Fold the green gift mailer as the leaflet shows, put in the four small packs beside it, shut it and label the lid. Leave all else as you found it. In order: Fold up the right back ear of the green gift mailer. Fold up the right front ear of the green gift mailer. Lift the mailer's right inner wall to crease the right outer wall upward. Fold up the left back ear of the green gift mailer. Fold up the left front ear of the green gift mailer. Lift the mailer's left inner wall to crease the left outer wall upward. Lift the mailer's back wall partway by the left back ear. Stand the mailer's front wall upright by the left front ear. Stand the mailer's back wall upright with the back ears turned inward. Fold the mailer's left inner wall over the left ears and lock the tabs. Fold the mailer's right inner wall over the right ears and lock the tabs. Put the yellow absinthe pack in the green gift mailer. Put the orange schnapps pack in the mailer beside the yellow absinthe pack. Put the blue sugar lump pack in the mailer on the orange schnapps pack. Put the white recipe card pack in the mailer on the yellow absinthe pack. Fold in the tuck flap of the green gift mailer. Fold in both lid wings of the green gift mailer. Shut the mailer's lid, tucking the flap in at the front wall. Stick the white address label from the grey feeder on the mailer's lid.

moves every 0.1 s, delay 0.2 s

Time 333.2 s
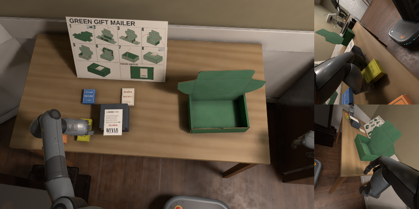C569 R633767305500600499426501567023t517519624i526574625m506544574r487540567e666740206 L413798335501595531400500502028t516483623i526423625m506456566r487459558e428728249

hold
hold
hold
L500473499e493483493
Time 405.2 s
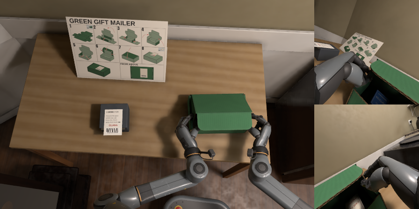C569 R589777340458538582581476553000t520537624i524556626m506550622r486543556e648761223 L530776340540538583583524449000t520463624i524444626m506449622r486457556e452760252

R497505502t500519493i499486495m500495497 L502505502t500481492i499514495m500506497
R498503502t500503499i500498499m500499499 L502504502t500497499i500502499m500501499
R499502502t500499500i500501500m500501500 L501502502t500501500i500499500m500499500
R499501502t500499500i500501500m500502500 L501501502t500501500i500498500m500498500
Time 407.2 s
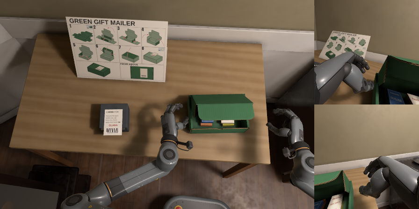C569 R607758333452569554550471581037t517520623i526573625m506573625r487540566e673729216 L520772346556562555548530417037t517480623i526426624m506427625r487460567e432737250

R503486504494492491500 L513508522495513509500
R502495501 L517514513497508505500
L513516505499503503500
L505514501
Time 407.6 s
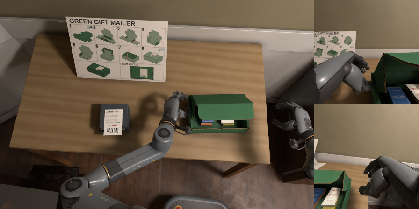C569 R609751335457581539533473591037t517520623i526573625m506573625r487540566e678706224 L524775356556574537524528407037t517480623i526426624m506427625r487460567e432729262

L501509500500500500500
hold
Lt498503501
Lt497504501
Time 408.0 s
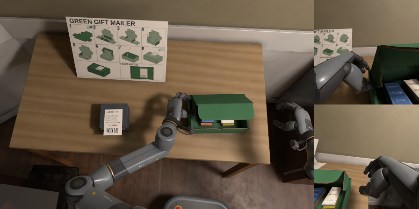C569 R609751334457581540533473590037t517520623i526573625m506573625r487540566e678705224 L526779356556575536522528407034t519477623i526426624m506427625r487460567e434733264

Lt496504501
hold
R500501502 Lt495505501
R500502503
Lt495506501
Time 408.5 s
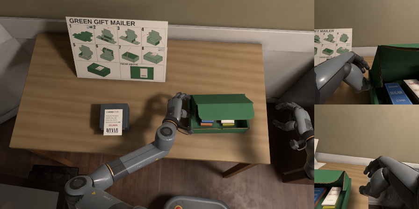C569 R609751334457581540533473590037t517520623i526573625m506573625r487540566e678705224 L526779356556575536522528407034t519477623i526426624m506427625r487460567e434733264

Lt495506501
Lt495507501
Lt495507500
Ri500502500 Lt494507500
Rt499493502i501510502m500505501r500499505 Lt494508500
Rt499481502i502518502m500517502r500503526 L500507501
Rt500472499i503526499m500525501r498529550
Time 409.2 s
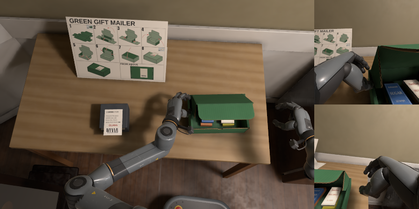C569 R609751334457581540533473590037t517520623i526574625m506573625r487540566e678706224 L526778356556575536522528407035t518478623i526426624m506427625r487460567e434732264

Rt501475497i502523497m500528499r496556549 Lt494509500
Rr495557528
Rt500493498r496541505
Rr498519498
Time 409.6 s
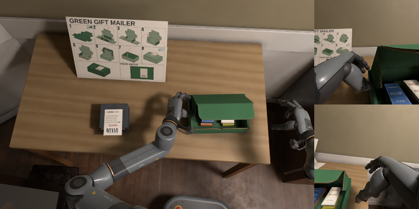C569 R609751334457581540533473590088t517494624i528600625m506598626r486564616e678706224 L526778356556575536522528407035t517478623i526426624m506427625r487460567e434732264

Rr499509498 Lt495509501
Lt495510501
R494494508498496499500t500505501i499491501m500495499r500495500
R482482519495489496500t500511502i499485502m500489500r501488500
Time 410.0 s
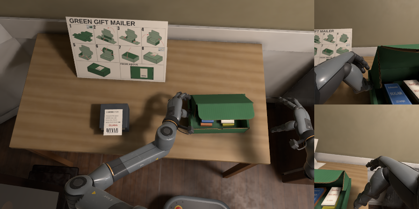C569 R609751335457581540533473590096t517487622i529606623m506607625r482605621e678706224 L526778356556575536522528407035t517478623i526426624m506427625r487460567e434732264

R472473527494484495500t500511502i499486501m500488500r501488500
R467471528493483494500t500507500i500496500m500488500r501489500 Lt495511501
R463475524494485495500t500504500i500497500m500495500r500495500
R458481519494487496500t500503500m500496500r500497500
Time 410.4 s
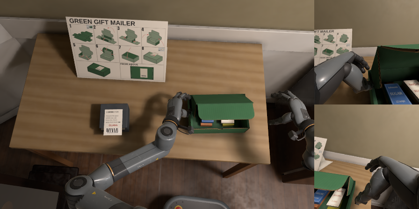C569 R602745341456585529520477595082t517496624i528593625m506597625r483596621e677704234 L526778356556575536522528407035t517478623i526426624m506427625r487460567e434732264

R454491513495491497500t500501500i500501500m500499500r500499500 Lt494511500
R452500507496495498500t500510501i500496500m500497500
R451506503497499499500t500501500i500499500m500499500 Lt494512500
R451508501497500500500t500506500i500498500m500498500e475517536
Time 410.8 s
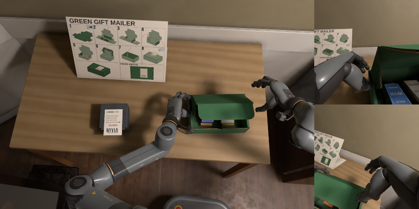C569 R584737348457589513500485599073t517501624i528590625m506591625r484590621e671706255 L526778356556575536522528407035t517479624i526426624m506427625r487460567e434732264

R456512499t500517499i499492500m500494499e476514530
R465519497498500500500t500501500i500500499m500499500
R479525496t500495499m500502500 Lt494512500
R492527496499500501500
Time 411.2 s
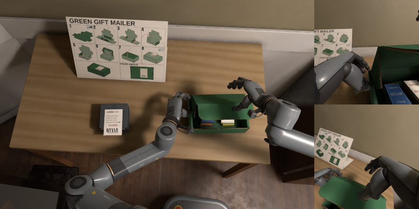C569 R564740348458590508498490599062t517509624i527587625m506588624r484590621e661713270 L526778356556575536522528407036t517479624i526426624m506427625r487460567e434732264

R499526496499500501500i500502500
R501524497498500500500t499497500
R500522498
R500521498499500500500
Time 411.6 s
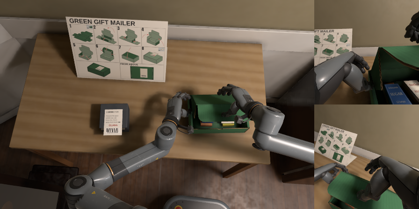C569 R558751346457590506498492600067t518505623i527589624m506590624r484590621e657720272 L526778356556575536523528407036t517479624i526426624m506427625r487460567e434732264

R500522498498500500500
R501522500e499506498 Lt495512500
R501522504499500500500
R500521507 Lt496511500
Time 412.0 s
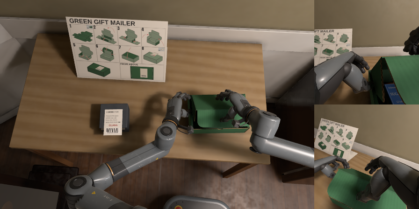C569 R558760344458591504498495600071t517502623i527589624m506590624r484590621e657724271 L526778356556575536522528407037t516480624i526426624m506427625r487460567e434732264

R500521507502501500500t499503500
R501520506507501501500t499505501
R501521501509500501500t499507501
R501521497506500500500t499508501
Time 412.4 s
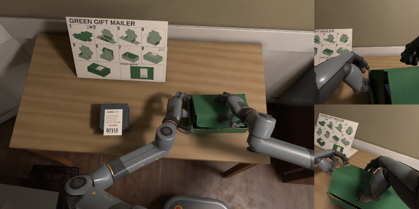C569 R558768346458591504498495600074t517499623i527589624m506590624r484590621e656727270 L526778356556575536522528407037t516480623i526426624m506427625r487460567e434733264

R500517497503500500500t499507501i500498500
R501513499t500510501i500495500m500498500r500498500
Rr500497501
Rr500497501
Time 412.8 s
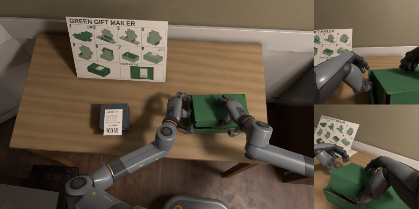C569 R558774344458590513498485599074t516498623i527589624m506590624r483594620e655734265 L526778356556575536523528407037t516480623i526426624m506427625r487460567e434733264

Lt496511501
R500506502496501497500r500497501
R499506499493502490500
R498505497491502485500r500497501e489484524 Lt497511500
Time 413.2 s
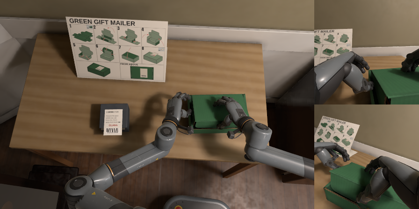C569 R558775344458590514497483599072t516499623i527584624m506590624r483595620e656735265 L526778356556575536523528407037t516480623i526426624m506427625r487460567e434733264

R499504495490502483500r500498501
R500503494490502483500t501509501
R500504493488501485500t501509500i500498500m500492500
R500506492486500490500t501508500r500499500
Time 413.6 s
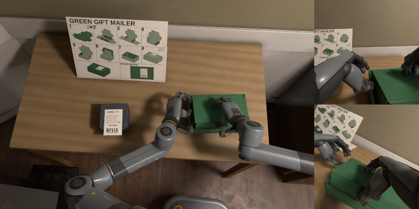C569 R557775342476597508497491600071t516502624i527584624m506595624r483596621e651730273 L526778356556575536523528407037t517480623i526426624m506427625r487460567e434733264

R500508492486500495500i500497500m500490500 Lt496509501
R501511492489500498500t500503500m500491500
R501513493494500500500t500493500i501507501m500500501r500495500
R501512495i501508500 Lt496509500
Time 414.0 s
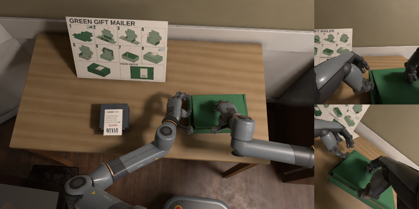C569 R557777339491599492498508600059t517511624i527582624m506590624r483594621e646726280 L526778356556575536522528407037t517481623i526426624m506427625r487460567e434732264

hold
Rm500503501 Lt496509500
R500501502500500500500 L500501502500500500500t496509501
hold
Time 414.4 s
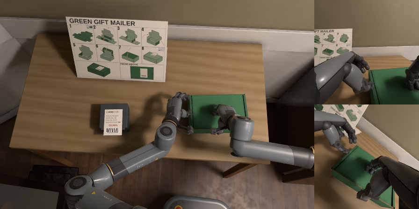C569 R558780336491599488498512599067t517505624i527589625m506589624r484590621e646728279 L526778356556575536522528407037t517480623i526426624m506427625r487460567e434732264

Rm500503501 Lt497507501
Lt498504500
Rm500504501 Lt499504500
R500502501m500505501 L501505499t500503500
R500504501498500500500 L502509498500499501500t500503500
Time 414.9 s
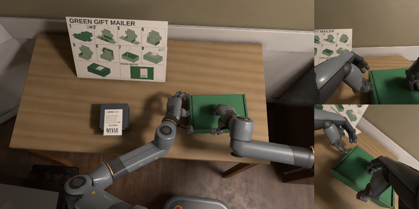C569 R557780336492599488498512599068t517504624i527590624m506588624r484590621e646728279 L526778357556575535522528407040t515483624i526426624m506427625r487460567e434732264

R500506501497500501500 L503512498t500503500
R500507501497500501500m500505501 L503512499t500503500
hold
Lt499507501
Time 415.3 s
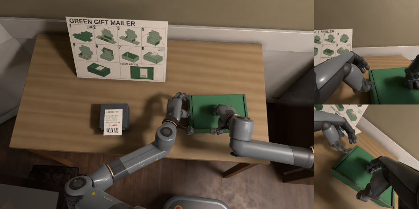C569 R557779336492599487499513599069t517504624i527590624m506589624r484590621e645727280 L526778356555575536522528407036t516479623i526426624m506427625r487460567e434733264

Rm500505501
R501502501 L501505503
R505488501 L498492503t498508501
R511476503 L492480503
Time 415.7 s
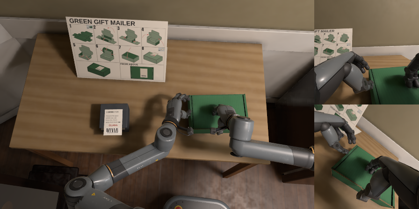C569 R557779336492599487499513599069t517504624i527590624m506589624r484590621e645728280 L526779355556575536522528407034t517478623i526426624m506427625r487460567e434733263

R520471502m500499500 L481473501t499502500e486471494
R524476499m500496499 L476478498t501497500
R515487498 L484488498t501495500
R505497500
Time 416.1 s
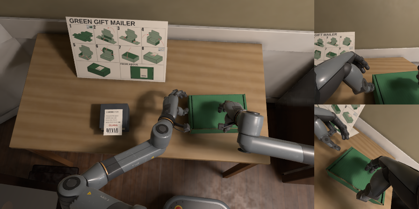C569 R564771337491599485499514599071t517504624i527590624m506593625r484590621e649723278 L520771356555575536523528407041t516485624i526426624m506427625r487460567e431726263

Rm500499500
hold
hold
hold
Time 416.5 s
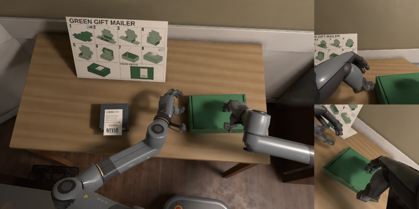C569 R566769337491598485498515599069t517504624i527590624m506590624r484590621e653721276 L518769356555575536523528407037t517480624i526426624m506427625r487460567e429722261

R500499498 L500500499
hold
L500500500
hold
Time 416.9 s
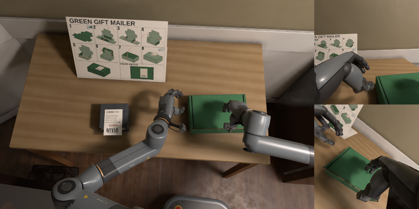C569 R566768336491598485498515599069t517504624i527590624m506590624r484590621e652721276 L518769356555575536523528407037t517480624i526426624m506427625r487460567e429722260

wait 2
Lt500504501i500495502m500497501r500501501
Lt500514501i501486502m500488501r500502515
Lt500525500i502475501m500477502r500488540
Lt500528497i502476498m500472499r497450552
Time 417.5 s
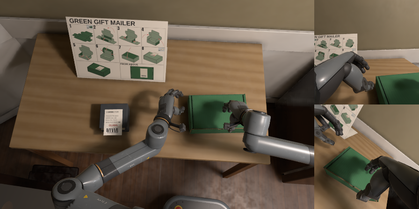C569 R566768336491598485498515599069t517504624i527590624m506590624r484590621e653721276 L518769356555575536523528407039t517481624i526425625m506426625r487460567e429722260

Li502483497m500478499r495434538
Li501492497m500488498r495446514
Lm500495499r498478499
Li500497499r499492498
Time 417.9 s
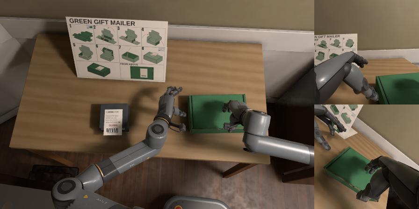C569 R566768336491598485498515599069t517504624i527590624m506590624r484590621e653721276 L518769356555575536523528407094t516509623i529399625m506398625r484420622e429722260

hold
hold
hold
hold
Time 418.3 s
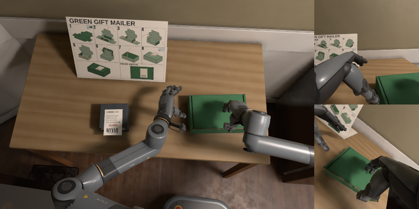C569 R566768336491598485498515599069t517504624i527590624m506590624r484590621e653721276 L518769356555575536523528407096t516512622i529395624m506393625r482394621e429722260

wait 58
L481500493503499504500t500490502i500503501m500503500r500503500
L462500485506498509500t500485502i499508501m500509500r501508500
R499499499 L453500481508497511500t500483501i499511501m500512500r501511500e486470471
L454500482508497511500t500488500i499512500m500512500r501511500e489466475
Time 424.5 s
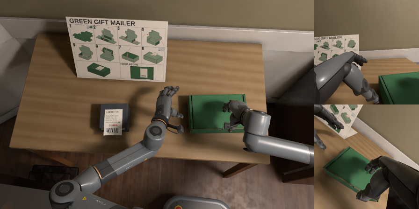C569 R567769337491598485498515599069t517504624i527590624m506590624r484590621e653721276 L512769354551576539523532408096t516508623i529396624m506395625r482395621e428720258

L455501481508498511500t500489500i499511500m500512500r501511500e492461480
L456502480508498511500t500487500i499512500m500512500r501511500
L456502478508497511500t500484500i499512500m500512500r501511500
L460501477507497511500i499511500m500512500r501511500
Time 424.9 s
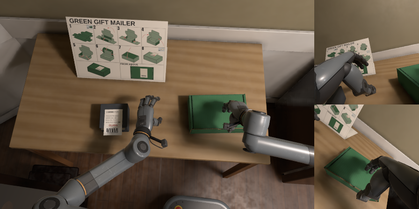C569 R566768336491598485498515599069t517504624i527590624m506590624r484590621e652721276 L492769346537578550520546413064t516491624i527411625m506410625r484410621e423705247

L472501482505499508500t500498500i499512500m500512500r501512500
L485500489503500504500t500499500i500505500m500510500r501511500
L489501493502499503500t500499500i499505500m500505500r500505500
R500500500 L490501493502499503500i500503500m500503500r500504500
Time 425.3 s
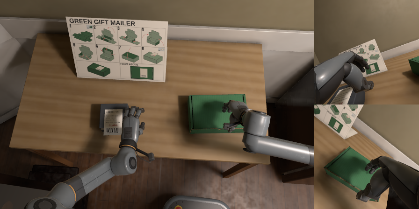C569 R566768336491598485498515599069t517504624i527590624m506590624r484590621e652721276 L477770338525577558515556419037t516479624i526426625m506425625r485424621e424687246

L491500493502499503500
L491500492t501488497i499508498m500505499
L491500493501500503500t500497500i500502500m500501500
L491501493502500503500t500501500i500499500e501497498
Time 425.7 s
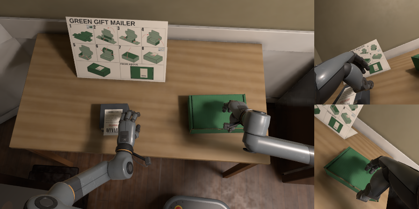C569 R566768336491598485498515599069t517504624i527590624m506590624r484590621e653721276 L473770335521577561514559421031t517477624i526430625m506430625r485429621e426683247

L489501491503499503500e498500494
L488500489503499504500m500499500e499498493
L485501486503499505500e500496493
L484501485503499505500e500497492
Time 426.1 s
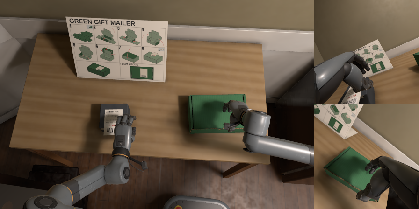C569 R566768336491598485498515599069t517504624i527590624m506590624r484590621e653721276 L469770332517575563512562423029t517476623i526430625m506431624r485430621e426680246

L484501484503498505500e500497491
L477501478505498507500e501496490
L469504471507498509500e500497490
L468509472507498509500
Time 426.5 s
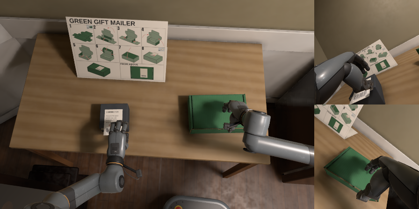C569 R566768336491598485498515599069t517504624i527590624m506590624r484590621e652721276 L461770325510573568508567426030t517476623i526430625m506430624r485430621e426679243

L474516477505498508500
L484525488503499505500
L494528499
L499520503
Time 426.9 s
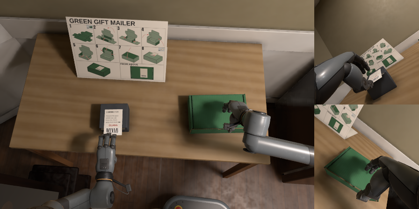C569 R566768336491598485498515599069t517504624i527590624m506590624r484590621e652721276 L449775314499567574501574433030t517477623i526430625m506430624r485430621e426680241

hold
hold
hold
hold
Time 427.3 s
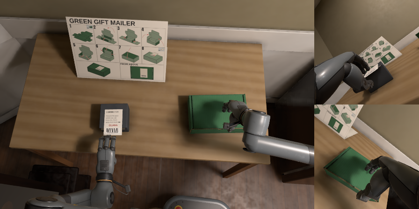C569 R566768336491598485498515599069t517504624i527590624m506590624r484590621e653721276 L448782315499567574501574433030t517477623i526430625m506430624r485430621e424687247

hold
hold
hold
hold
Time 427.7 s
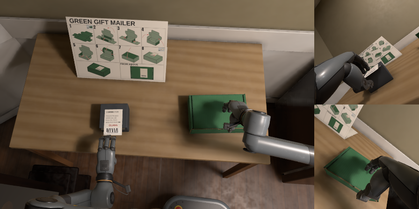C569 R566768336491598485498515599069t517504624i527590624m506590624r484590621e653721276 L448782315499567574501574433030t517477623i526430625m506430624r485430621e424687246

L500502514t500496500i500504500m500505500r501506500
L500505528
L500505530t500496500i500504500m500505500r501506500
L499504523t500496500i500505500m500505500r501506500
L500502512m500505500r501506500
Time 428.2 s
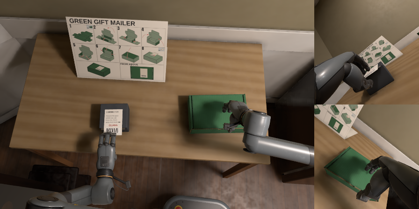C569 R566768336491598485498515599069t517504624i527590624m506590624r484590621e652721276 L448783321499567575501575433024t517474623i525433625m506434624r486434621e424689248

Lt500497500i500505500m500505500r501506499
Lt500497500i500505500m500501500r501506499
L500500500t500496500i500505500m500500499r501506500
Lt500496500i500505500
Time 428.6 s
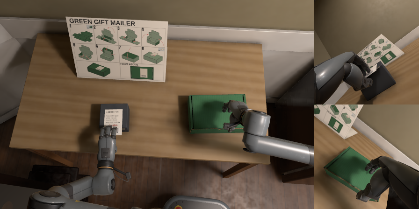C569 R566768336491598485498515599069t517504624i527590624m506590624r484590621e652721276 L448784327499567574501574433016t517470623i525438625m506438625r486441621e424691250

Lt500496500i500501500m500499500r500499500
Lt500496500
Lt500495500i500499500
Lt500495500
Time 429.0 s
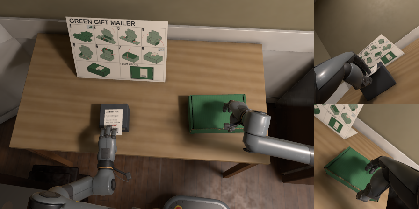C569 R566768336491598485498515599069t517504624i527590624m506590624r484590621e652721276 L448783327499567575501575433010t517467624i524442625m506438624r487444622e424691250

Lt500495500
Lt500497499i500504499m500501500r500501500
Lt501493497i499506498m500502499r500502499
L499499502
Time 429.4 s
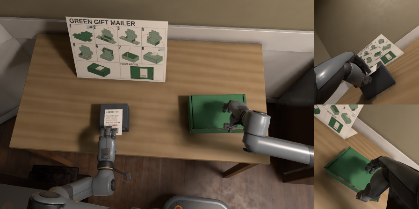C569 R566768336491598485498515599069t517504624i527590624m506590624r484590621e652721276 L448784327499567574501574433009t517464624i525440625m506438624r486442621e424691250

L500494501t501493498i499506498m500502499
L500489500t500495499m500501500
L500486499t500496499i500506498m500501500
L500485498t500496499m500501500
